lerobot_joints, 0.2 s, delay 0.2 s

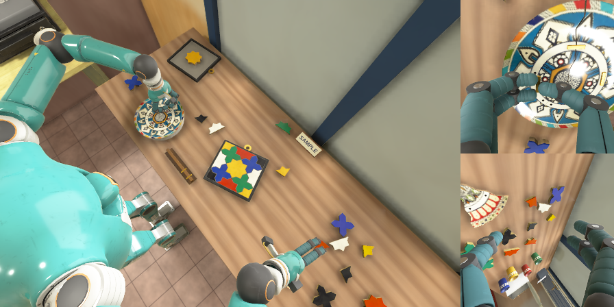R joints 105 118 -88 124 63 -63 42, 477 -517 996, 54 -36 -76, 83 10 55, 96, tips 0 -59 145, 12 58 146, -12 51 146. L joints 90 67 -66 107 -92 88 -112, 485 208 874, 0 0 -100, -99 -13 0, 0, tips 0 10 129, 12 -8 130, -12 -8 130. Torso joints 424. Base. Camera 389 -332 1636, 19 26 -94, 76 -65 -3
{"right_j1.pos": 104.6, "right_j2.pos": 117.5, "right_j3.pos": -87.8, "right_j4.pos": 123.9, "right_j5.pos": 63.5, "right_j6.pos": -63.1, "right_j7.pos": 42.3, "right_grip.pos": 76, "right_thumb_x.pos": 0.0, "right_thumb_y.pos": -58.9, "right_thumb_z.pos": 145.3, "right_index_x.pos": 11.5, "right_index_y.pos": 58.4, "right_index_z.pos": 146.1, "right_middle_x.pos": -11.5, "right_middle_y.pos": 50.9, "right_middle_z.pos": 145.7, "left_j1.pos": 90.3, "left_j2.pos": 67.2, "left_j3.pos": -65.9, "left_j4.pos": 107.2, "left_j5.pos": -91.5, "left_j6.pos": 87.9, "left_j7.pos": -112.1, "left_grip.pos": 0, "left_thumb_x.pos": 0.0, "left_thumb_y.pos": 10.0, "left_thumb_z.pos": 128.6, "left_index_x.pos": 11.5, "left_index_y.pos": -7.5, "left_index_z.pos": 130.0, "left_middle_x.pos": -11.5, "left_middle_y.pos": -7.6, "left_middle_z.pos": 129.8, "t1.pos": 424.4, "forward.pos": 0.0, "left.pos": 0.0, "turn_left.pos": 0.0}

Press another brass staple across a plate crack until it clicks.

{"right_j1.pos": 104.6, "right_j2.pos": 117.5, "right_j3.pos": -87.8, "right_j4.pos": 123.9, "right_j5.pos": 63.5, "right_j6.pos": -63.1, "right_j7.pos": 42.3, "right_grip.pos": 76, "right_thumb_x.pos": 0.0, "right_thumb_y.pos": -58.6, "right_thumb_z.pos": 145.3, "right_index_x.pos": 11.5, "right_index_y.pos": 58.1, "right_index_z.pos": 146.3, "right_middle_x.pos": -11.5, "right_middle_y.pos": 50.7, "right_middle_z.pos": 145.7, "left_j1.pos": 88.6, "left_j2.pos": 67.3, "left_j3.pos": -66.5, "left_j4.pos": 105.9, "left_j5.pos": -93.0, "left_j6.pos": 86.3, "left_j7.pos": -117.7, "left_grip.pos": 0, "left_thumb_x.pos": 0.0, "left_thumb_y.pos": 8.3, "left_thumb_z.pos": 127.6, "left_index_x.pos": 11.5, "left_index_y.pos": -5.8, "left_index_z.pos": 129.2, "left_middle_x.pos": -11.5, "left_middle_y.pos": -6.3, "left_middle_z.pos": 129.2, "t1.pos": 424.4, "forward.pos": 0.0, "left.pos": 0.0, "turn_left.pos": 0.0}
